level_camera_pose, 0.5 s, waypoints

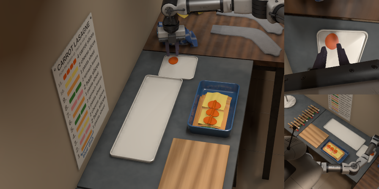R 32 1130 1605, 0 100 0, 100 0 3, 27. Base. Camera 1980, -6 64 76, 100 9 0
R508782651500600500600500503027 B500500500

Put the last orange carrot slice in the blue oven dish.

R508785651501600499580500560027
